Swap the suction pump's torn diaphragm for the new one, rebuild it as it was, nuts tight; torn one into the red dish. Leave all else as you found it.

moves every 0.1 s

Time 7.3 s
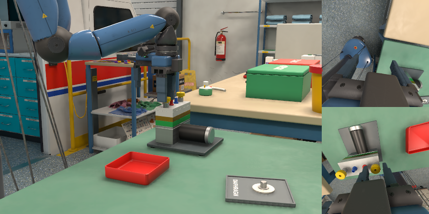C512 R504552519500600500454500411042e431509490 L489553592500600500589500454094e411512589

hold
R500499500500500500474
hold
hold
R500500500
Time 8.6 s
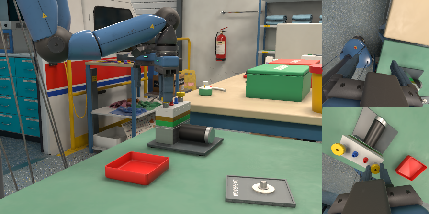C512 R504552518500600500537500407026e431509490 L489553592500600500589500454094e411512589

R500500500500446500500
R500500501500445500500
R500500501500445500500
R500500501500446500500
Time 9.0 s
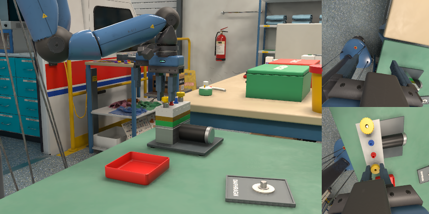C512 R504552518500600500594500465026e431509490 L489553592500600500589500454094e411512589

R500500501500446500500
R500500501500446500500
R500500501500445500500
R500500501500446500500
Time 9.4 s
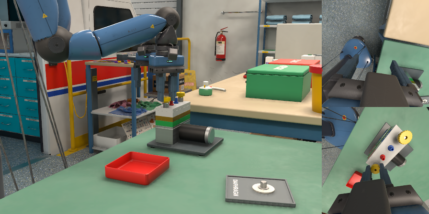C512 R504552518500600500589500546026e431509490 L489553592500600500589500454094e411512589

R500500501500446500500
R499500501500445500500
R499500501500445500500
R499500501500446500500
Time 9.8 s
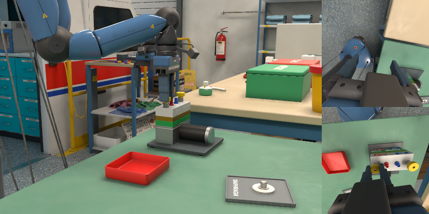C512 R504552518500600500526500597026e431509490 L490553592500600500589500454094e411512589

R499500501500449500510
R499500500500467500500
R499500500500486500500
hold
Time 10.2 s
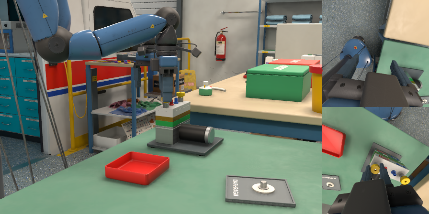C512 R504552519500600500485500599031e431509490 L489553592500600500589500454094e411512589

hold
hold
hold
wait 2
R500500500500523500500
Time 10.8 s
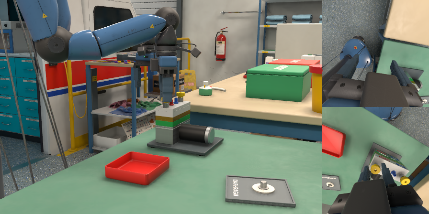C512 R504552519500600500490500599036e431509490 L489553592500600500589500454094e411512589

R500500500500546500500
R500499500500553500500
R500499500500554500500
R500500500500554500500
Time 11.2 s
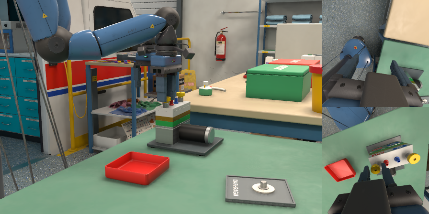C512 R504552519500600500565500576036e431509490 L489553592500600500589500454094e411512589

R500500500500554500500
R500500500500554500500
R500499500500554500500
R499499500500554500500
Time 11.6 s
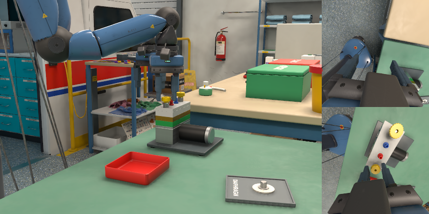C512 R504552519500600500600500503036e431509490 L489553592500600500589500454094e411512589

R499500500500554500500
R500500500500554500500
R500500500500555500500
R500500500500555500500
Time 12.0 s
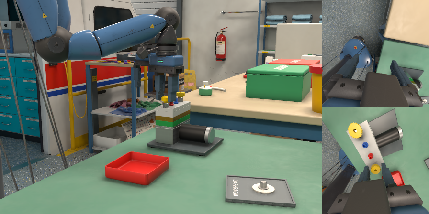C512 R504552519500600500569500428036e431509490 L489553592500600500589500454094e411512589

R500500500500554500500
R500499500500554500500
R500499500500554500500
R500500500500554500500
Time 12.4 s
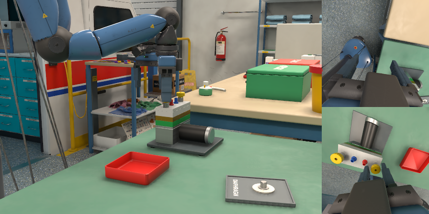C512 R504552519500600500493500400036e431509490 L489553592500600500589500454094e411512589

R499500500500554500500
R500500500500554500500
R500500500500554500500
R500500500500554499500
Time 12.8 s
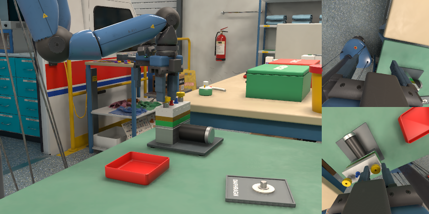C512 R504552519500600500422500438036e431509491 L489553592500600500589500454094e411512589

R500499500500554499500
R499499500501555500500
R499500500501554500500
R500500500500554500500
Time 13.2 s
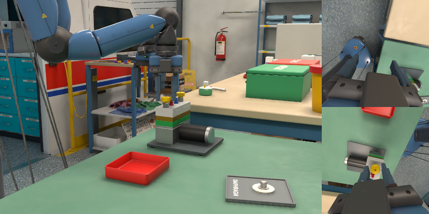C512 R504552519500600500401500516036e431509490 L489553592500600500589500454094e411512589

R500500500500554500500
R500500500500554500500
R500500500500551500480
R500499500500533500500
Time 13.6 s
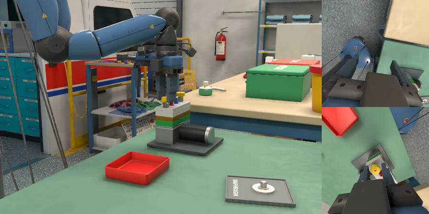C512 R504552519500600500440500580036e431509490 L489553592500600500589500454094e411512589

R500499500500514500500
hold
hold
R499500500
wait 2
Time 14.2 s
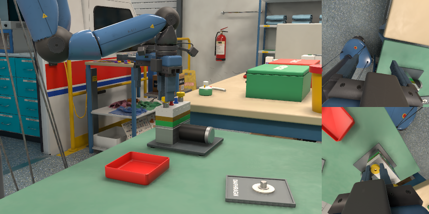C512 R504552519500600500445500584025e431509490 L490553592500600500589500454094e411512589

hold
hold
R499500500500477500500
R499500500500454500500
R499500500500446500500
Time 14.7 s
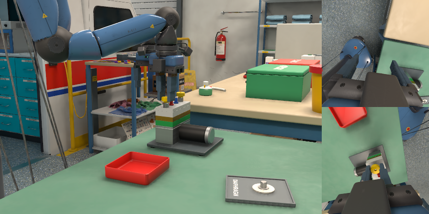C512 R504552519500600500414500551025e431509490 L489553592500600500589500454094e411512589

R499500500500446500500
R499500500500446500500
R499500500500446500500
R499500500500446500500
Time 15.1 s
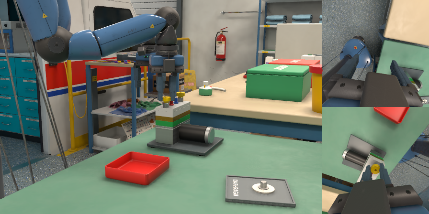C512 R504552519500600500404500471025e431509490 L489553592500600500589500454094e411512589

R499500500500446500500
R500500500500445500500
R500500500500445500500
R500500500500446500500
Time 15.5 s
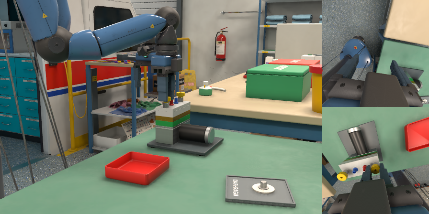C512 R504551519500600500457500410025e431509490 L489553592500600500589500454094e411512589

R500500500500446500500
R500500500500446500500
R500500500500446500500
R500500500500445500500
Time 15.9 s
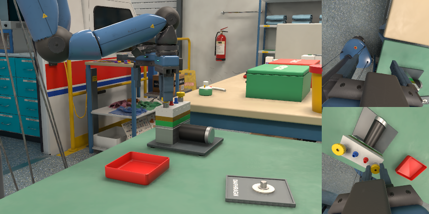C512 R504551519500600500537500407025e431509490 L489553592500600500589500454094e411512589

R500500500500445500500
R500500500500446500500
R500500500500446500500
R499500500500446500500
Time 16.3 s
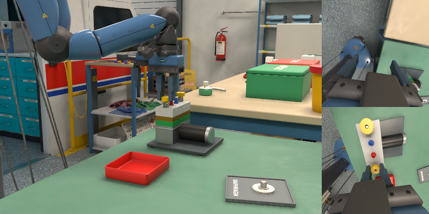C512 R504551518500600500594500465025e431509490 L489553592500600500589500454094e411512589

R499500500500446500500
R499500500500445500500
R499500500500445500500
R499500500500446500500
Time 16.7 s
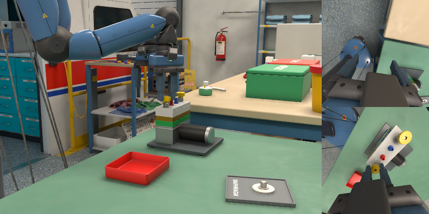C512 R504551518500600500589500546025e431509490 L490553592500600500589500454094e411512589

R499500500500446500500
R499500500500446500500
R499500500500446500500
R499500500500445500500
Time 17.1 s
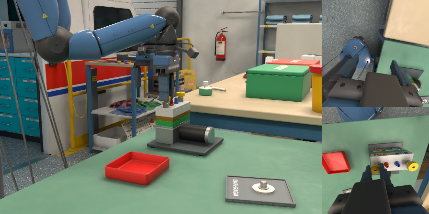C512 R504551519500600500526500597025e431509490 L490553592500600500589500454094e411512589

R499500500500449500510
R499500500500467500500
R499500500500486500500
hold
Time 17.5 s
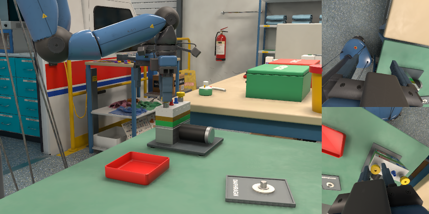C512 R504551519500600500485500599035e431509490 L489553592500600500589500454094e411512589

hold
hold
hold
R500500500500523500500
R500500500500546500500
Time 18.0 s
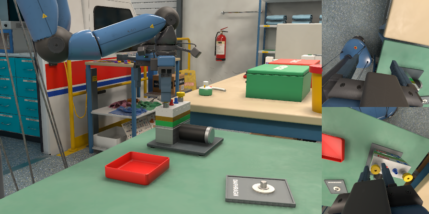C512 R504552519500600500509500600035e431509490 L489553592500600500589500454094e411512589

R500500500500554500500
R500499500500554500500
R500499500500554500500
R500500500500554500500
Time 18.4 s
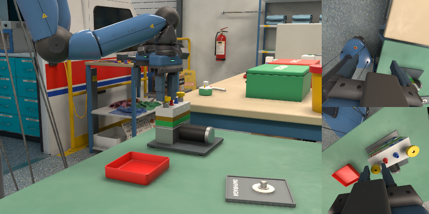C512 R504551519500600500579500561035e431509490 L489553592500600500589500454094e411512589

R500500500500554500500
R500500500500555500500
R500500500500555500500
R500499500500554500500
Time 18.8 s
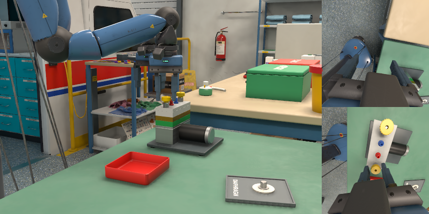C512 R504552519500600500598500482035e431509490 L489553592500600500589500454094e411512589

R500499500500554500500
R500500500500554500500
R500500500500554500500
R500500500500554500500
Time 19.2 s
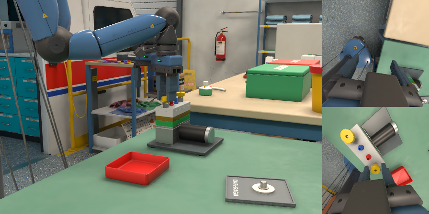C512 R504551519500600500553500415035e431509490 L489553592500600500589500454094e411512589

R499500500500555500500
R499500500500555500500
R500499500500554500500
R500499500500554500500
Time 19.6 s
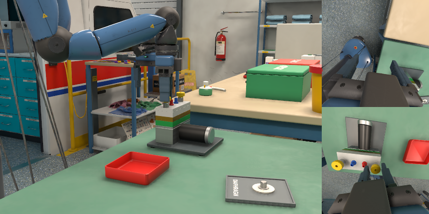C512 R504551519500600500473500404035e431509490 L489553592500600500589500454094e411512589

R500500500500554500500
R500500500500554500500
R500500500500554499500
R500500500500554499500
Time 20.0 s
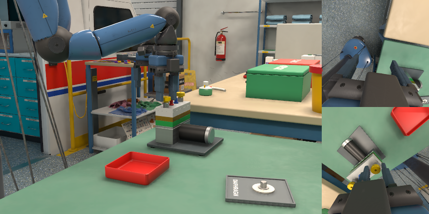C512 R504552519500600500411500455035e431509490 L489553592500600500589500454094e411512589

R499499500501554500500
R500499500501554500500
R500500500500554500500
R500500500500554500500
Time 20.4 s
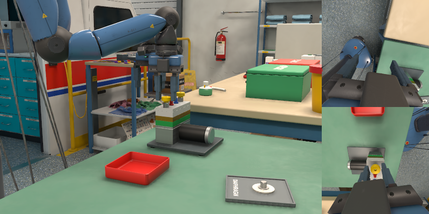C512 R504551519500600500407500536035e431509490 L489553592500600500589500454094e411512589

R500500500500555500500
R500500500500551500480
R499500500500533500500
R499499500500514500500
